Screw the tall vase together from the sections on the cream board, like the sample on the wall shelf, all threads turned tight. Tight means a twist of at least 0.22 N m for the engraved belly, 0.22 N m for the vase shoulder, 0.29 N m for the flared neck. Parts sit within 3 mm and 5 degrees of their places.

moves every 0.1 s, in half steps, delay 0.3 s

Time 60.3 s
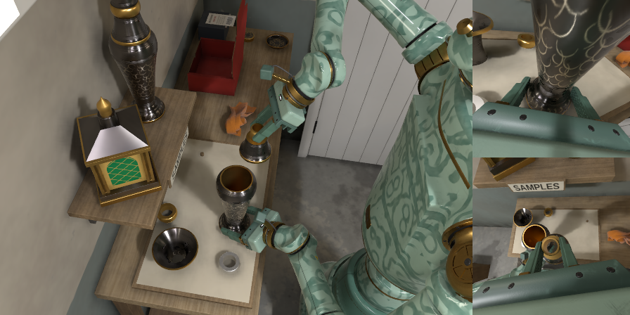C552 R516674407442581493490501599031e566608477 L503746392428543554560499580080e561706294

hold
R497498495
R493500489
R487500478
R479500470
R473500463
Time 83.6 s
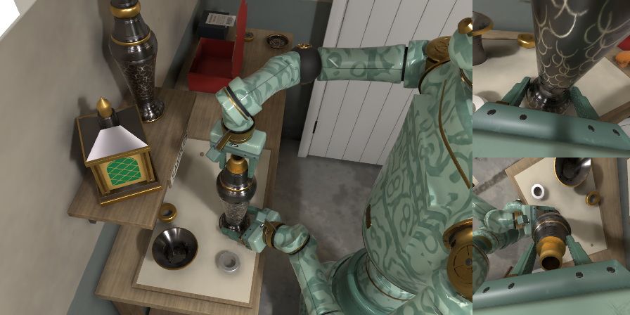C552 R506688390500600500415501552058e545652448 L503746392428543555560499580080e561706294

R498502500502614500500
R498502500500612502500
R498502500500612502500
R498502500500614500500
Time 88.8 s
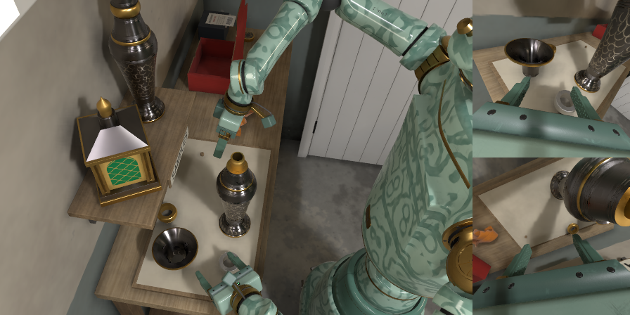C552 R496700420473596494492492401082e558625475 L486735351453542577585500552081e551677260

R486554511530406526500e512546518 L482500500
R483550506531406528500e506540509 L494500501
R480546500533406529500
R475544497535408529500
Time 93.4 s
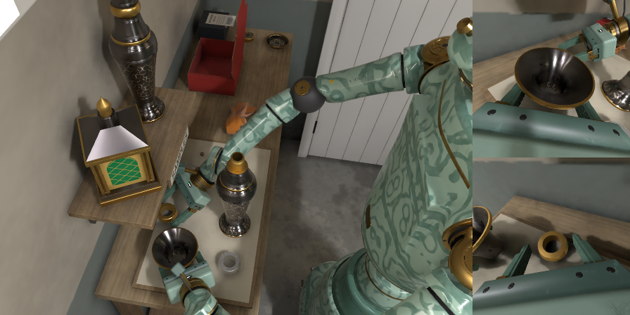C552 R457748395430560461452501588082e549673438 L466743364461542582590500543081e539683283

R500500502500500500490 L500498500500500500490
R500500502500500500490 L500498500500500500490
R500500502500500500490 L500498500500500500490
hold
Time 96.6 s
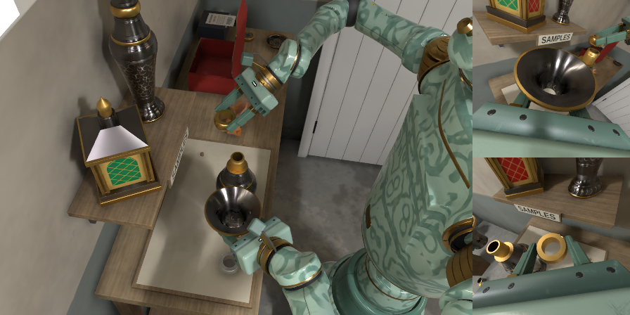C552 R498675419427560466457500590056e581646495 L502685357447541574581499559056e546637250

hold
hold
hold
hold
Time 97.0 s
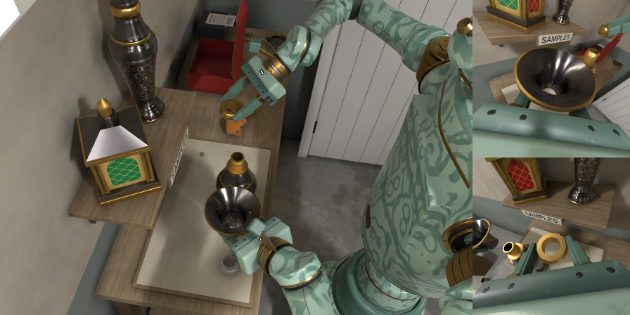C552 R501668419428560466458501591056e582641497 L502685357447541574581499559056e546637250

hold
hold
L502498500
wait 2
R503498493
R503498485
R504500472
R505500460
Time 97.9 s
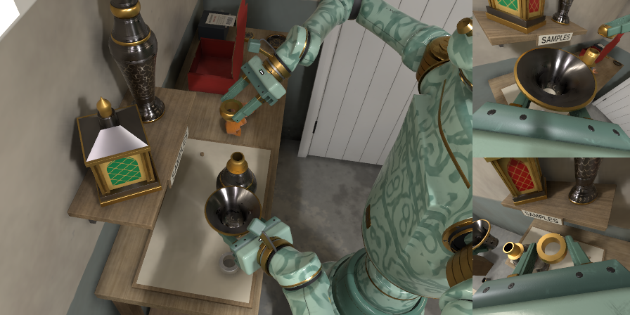C552 R501668418428560466458501591056e582641496 L502685357447541574581499559056e546637250

R507500449
R510500442
R509500441
R509500441
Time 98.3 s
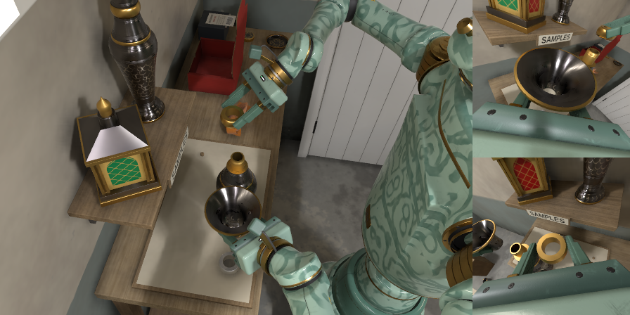C552 R502669410428560466458501591056e575641493 L502685357447541574581499559056e546637250

R510500442
R508500445
R507504451
R506506462
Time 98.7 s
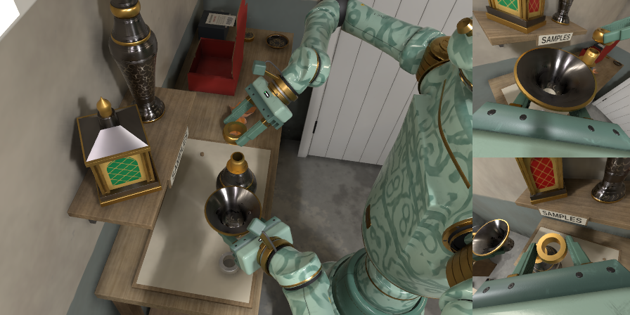C552 R503669398428560466458501591056e566642485 L502685357447541574581499559056e546637250

R505512476
R503516487
R503520495
R502524500
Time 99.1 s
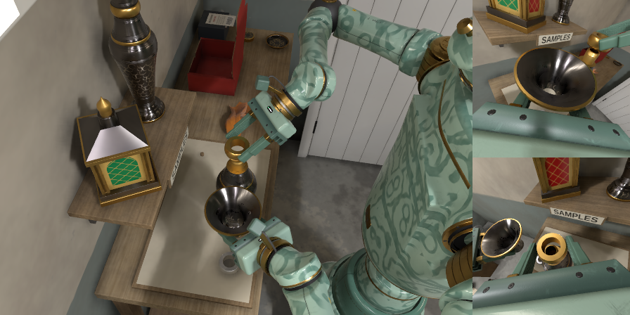C552 R504671390428560466458501591056e560642479 L502685357447541574581499559056e546637250

R502528500
R500526500
R502524500
R502518502
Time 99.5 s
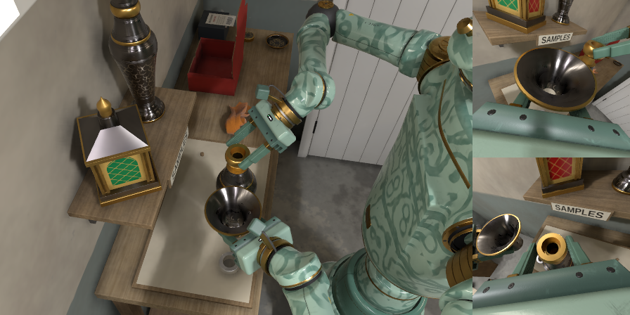C552 R504675389428560466458501591056e560645478 L502685357447541574581499559056e546637250

R502512502
R502506500
R500502500
hold
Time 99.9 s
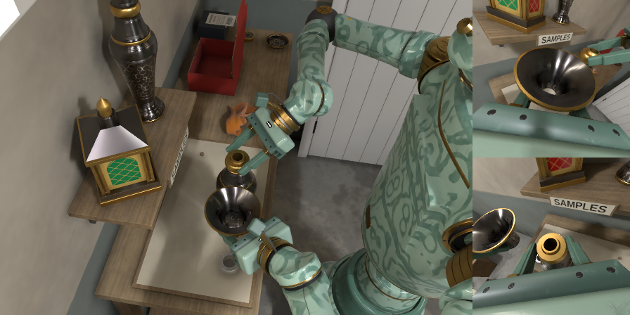C552 R504680389428560466458501591056e560649478 L502685357447541574581499559056e546637250

hold
hold
hold
R500502500500500500526
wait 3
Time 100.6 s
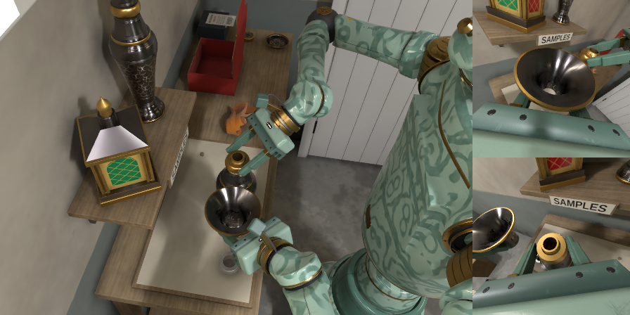C552 R504680389428560466458501591056e560649478 L502685357447541574581499559056e546637250

R504496501 L503492503
R509492502 L503482512
R516484507500498500500 L504466526
R523476513500494502500 L505450542
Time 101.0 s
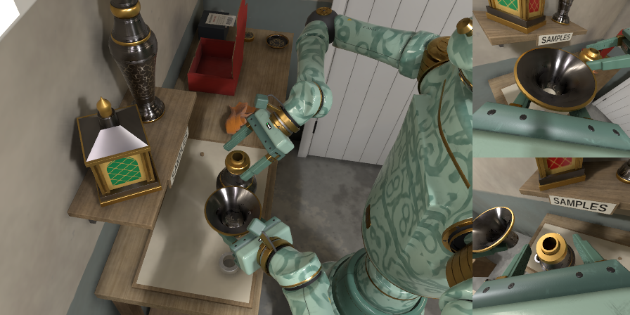C552 R504680389428560466458501591082e560649479 L502685357447541574581499559056e546637250

R534464523499488504500 L507436558
R540450534495480505500 L510428572
R543438546494472508497 L515434577
R543430554494464510500 L517448574500500502500
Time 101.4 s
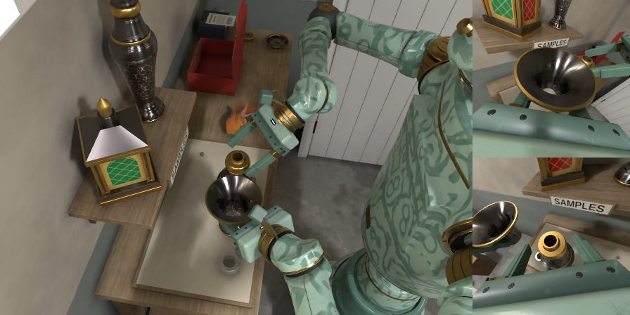C552 R508677391428559464455501589082e564646483 L503677364447541574581499559056e540630257

R540428552492464510500 L514468560
R537434547490468510500 L510482543
R531448536492476508500 L505492523
R522464524495484505500
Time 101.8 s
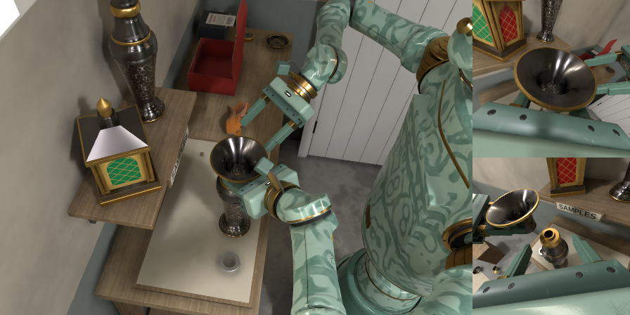C552 R517664401434554447438501578079e584639498 L506665379447542574581500559056e532622270

R513478513497490503500 L502500502
hold
hold
hold
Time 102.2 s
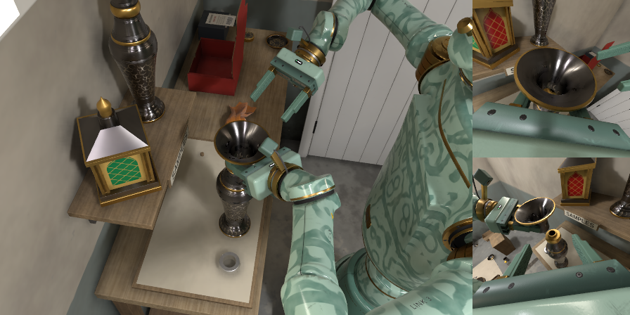C552 R523654408441547435426501568079e597637503 L507663384447541574581499559056e530621274

hold
R502498500
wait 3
L499498504
L497500513
L495502522
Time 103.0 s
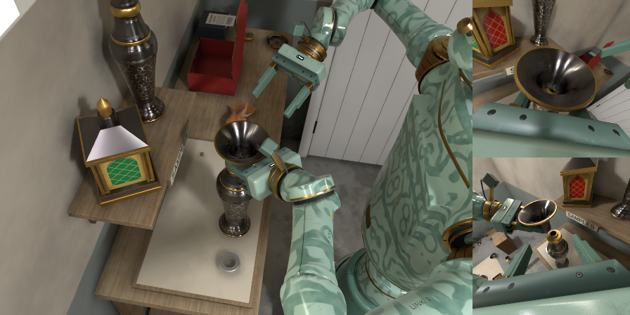C552 R523654408441547434426501567079e597637503 L507664384447541574581499559056e530621274

L492506528
L494508530
L496510526
L497512515
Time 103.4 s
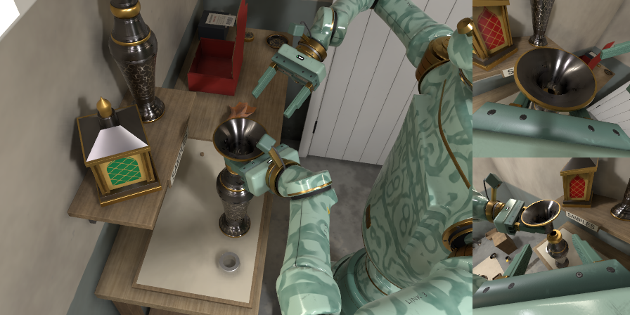C552 R523654408441547434426501567079e597637503 L506664388447541574581499559056e528621278

L499514506
L502514502
L502510500
L500506498
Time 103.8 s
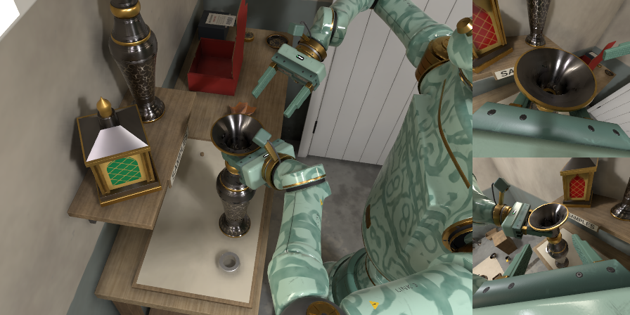C552 R523654408441547434426501567079e597637503 L505667392447541574581499559056e525624283

L500506500
hold
hold
hold
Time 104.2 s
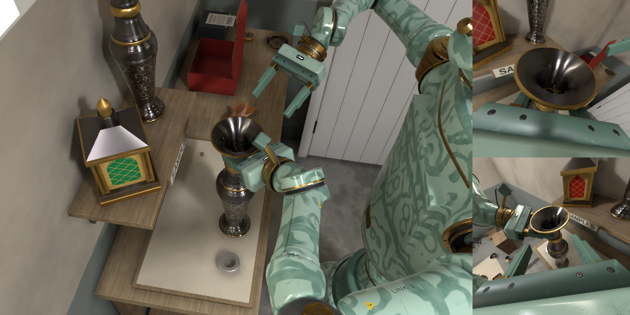C552 R523654408441547434426501567079e597637503 L505669392447541574581499559055e525626283

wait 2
L500500498500500500526
hold
L500500500
hold
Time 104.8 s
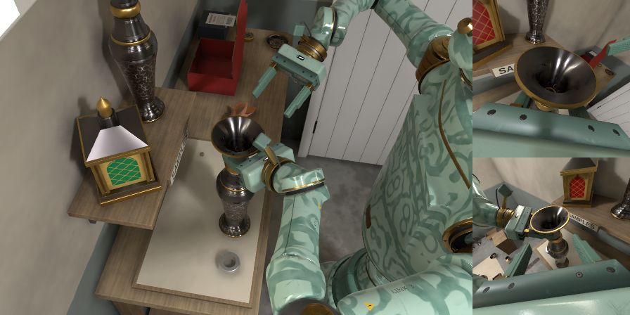C552 R523654408441547434426501567079e597637503 L505669392447541574581499559054e525626282

R500498498502500500497 L504498499
R497498495507500494500 L507496494
R491496488514500489500 L511492485
R486494483519500483485 L515488476
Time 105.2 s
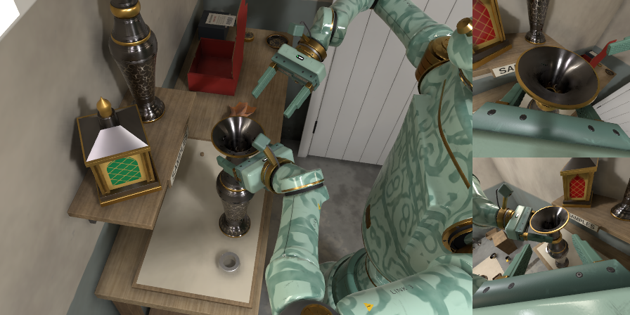C552 R523654408441547434426501567079e597637503 L505669392447541574581499559080e525626283

R483494479524498480460 L518492471500500500509
R480492476530498477471 L522504470502500502500
R478492474533498474476 L521528475505500503520
R477492472535500472500 L518554480507500505500
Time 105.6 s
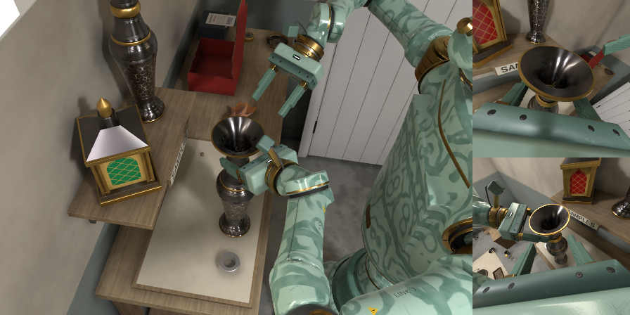C552 R521653406446559440426501567047e586631498 L507668389447541574581499559080e527625278

R475494473536498469496 L516574482510496508508
R475498471538498467500e430424407 L521588483512492510500
R475502469540498466500 L525586482512488510500
R475506469542498466500 L528576479512488510500
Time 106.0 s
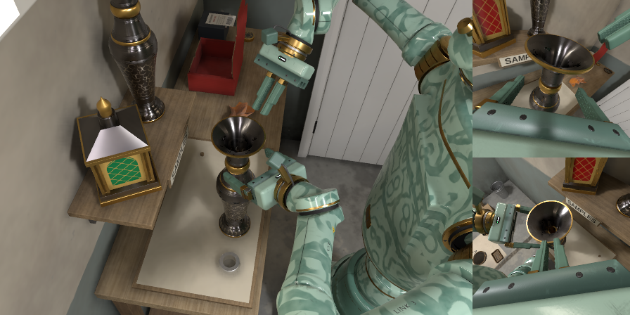C552 R516652401461581456425499566006e569618485 L511676384445537575581499559110e528638274

R475510471538498467500 L525558482510490508500
R478510474533498472500 L518540488506494507500
R483508481526498478500 L509522494
R489506488519498485500
